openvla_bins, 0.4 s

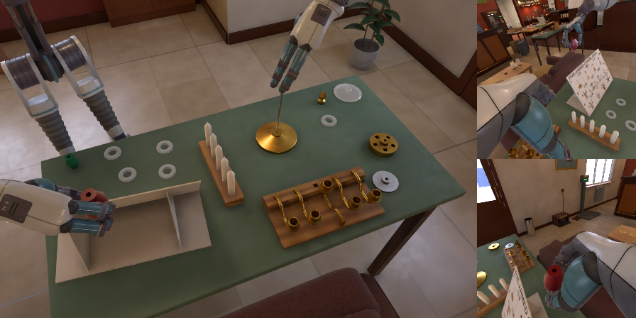R -269 85 654, 31 12 94, 85 41 -33, 42, tips 21 25 153, 33 87 155, 8 87 154. L 115 -229 862, -32 50 81, 31 -75 59, 119, tips 22 14 152, 30 -130 154, 6 -130 154. Base. Camera 941, 0 -62 -79

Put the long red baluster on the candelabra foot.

128 128 128 128 128 128 58 128 128 128 128 128 128 128 128 128 128 128 128 128 128 128 255 128 128 128 128 128 128 128 128 128 127 147 125
